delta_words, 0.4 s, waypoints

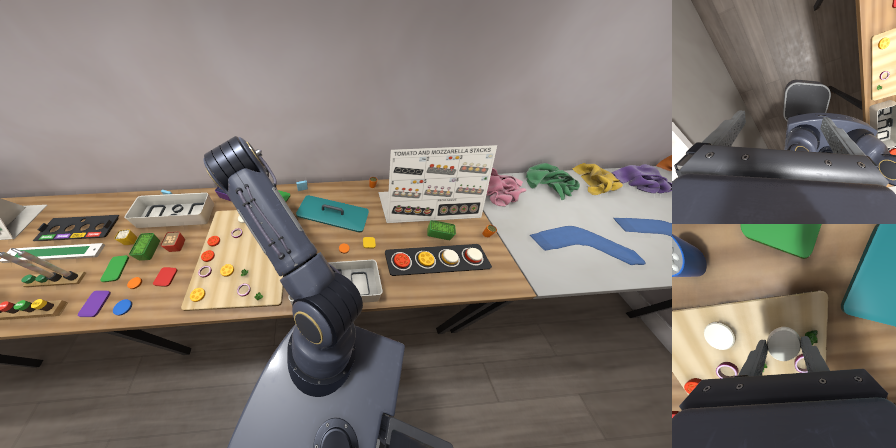R -279 693 609, 0 100 0, 100 0 2, 49. L -433 275 -207, 0 100 0, 34 0 94, 110. Base. Head -70 52. Camera 1524, 0 79 62, 100 0 0

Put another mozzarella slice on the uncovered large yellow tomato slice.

R right 134 up 35 near 42 tipaway 0 close 1 L right 0 tipaway 0 B500500500 E501500
